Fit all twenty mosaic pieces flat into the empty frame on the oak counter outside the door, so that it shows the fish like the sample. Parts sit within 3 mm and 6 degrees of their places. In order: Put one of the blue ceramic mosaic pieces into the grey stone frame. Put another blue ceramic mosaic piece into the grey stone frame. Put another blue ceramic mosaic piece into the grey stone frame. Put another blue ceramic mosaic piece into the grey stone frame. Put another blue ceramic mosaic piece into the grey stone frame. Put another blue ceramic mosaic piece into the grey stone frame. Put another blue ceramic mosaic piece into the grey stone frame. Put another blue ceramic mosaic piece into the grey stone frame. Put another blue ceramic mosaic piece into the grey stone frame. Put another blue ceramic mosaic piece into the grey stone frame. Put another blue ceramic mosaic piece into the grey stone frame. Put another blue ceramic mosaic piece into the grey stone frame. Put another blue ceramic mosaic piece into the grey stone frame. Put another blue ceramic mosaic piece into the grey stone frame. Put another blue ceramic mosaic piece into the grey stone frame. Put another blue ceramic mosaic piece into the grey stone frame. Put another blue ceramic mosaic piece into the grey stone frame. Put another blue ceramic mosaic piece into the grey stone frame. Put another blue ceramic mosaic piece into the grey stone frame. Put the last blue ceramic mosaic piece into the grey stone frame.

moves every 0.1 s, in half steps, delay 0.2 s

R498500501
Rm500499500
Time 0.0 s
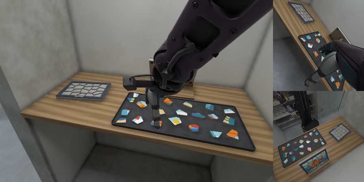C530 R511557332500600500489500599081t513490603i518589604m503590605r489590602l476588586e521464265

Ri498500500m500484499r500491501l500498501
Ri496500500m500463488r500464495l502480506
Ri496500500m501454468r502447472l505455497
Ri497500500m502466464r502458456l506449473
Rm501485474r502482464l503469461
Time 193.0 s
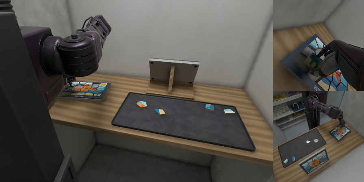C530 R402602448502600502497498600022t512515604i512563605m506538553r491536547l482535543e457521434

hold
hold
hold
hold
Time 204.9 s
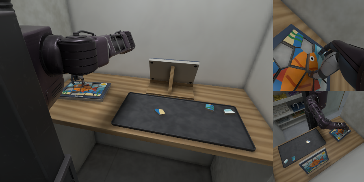C530 R410607466498600502404497528037t512507604i512574606m506538553r492535548l482535543e486536430

Rt500497500m500499504r500500502l500499503
R499500498m500500505r500499505
Rm500500505l501498503
Rm500500505l501499504
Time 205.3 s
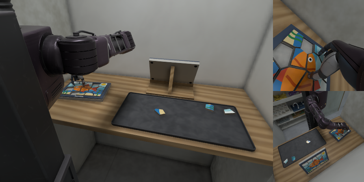C530 R410607466498600502404497528041t512504605i512576606m506537555r492534549l482534545e486536430

Rr500500502
Rm500499503
R499490498r500500502l500500501
R499472498500502500500l500500501
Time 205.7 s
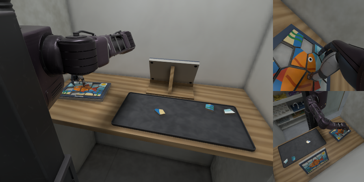C530 R410607466498600502404497528042t512502604i512576606m506537561r492534553l482533549e486536430

R510460494t500504500i500496500m500500501r500500502
R530462483e537464488
R558472470t500504500i500496500
R583486456t500504500i500497500
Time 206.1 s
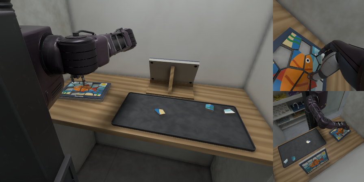C530 R412601465498600502404497528039t512504604i512574606m506537562r492534555l482533550e488533429

R601496449i500497500r500500499
R606500446497500500500r499500500
R603500448t501503500i501496500m500500499r500500499
R594502450t501500500i500500499m499500500r500500501e577498433
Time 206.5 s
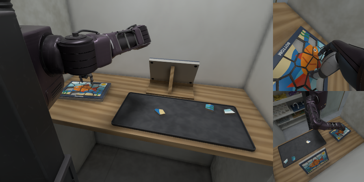C530 R429599457497600503404497529033t512508604i512570606m506537562r492534555l482533550e503529422

R574502461i500501500r500500501
R548500473499498498500t500499500r500500501
R524500485
R508500494m501500500r500500499
